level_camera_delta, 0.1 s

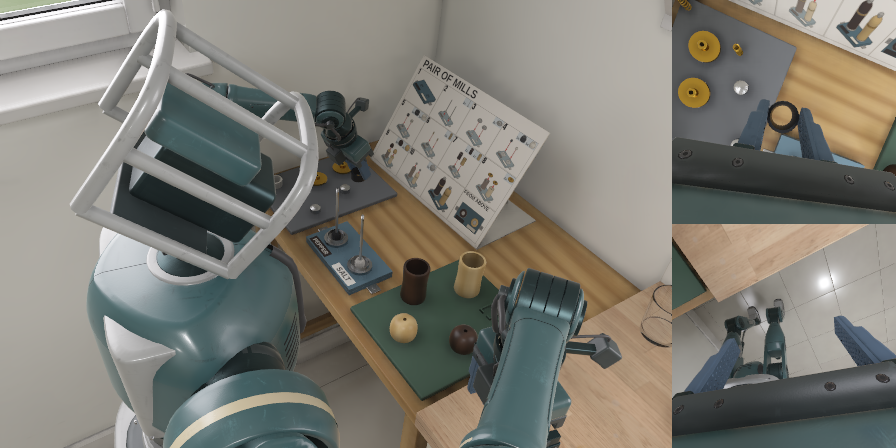R 204 653 394, 0 100 0, 32 0 -95, 110. L 66 840 1152, 32 90 29, 65 1 -76, 34. Base. Camera 977, 1 66 75, 100 -2 0

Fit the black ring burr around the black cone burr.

R500500500 L482466459499502500466 B500500500
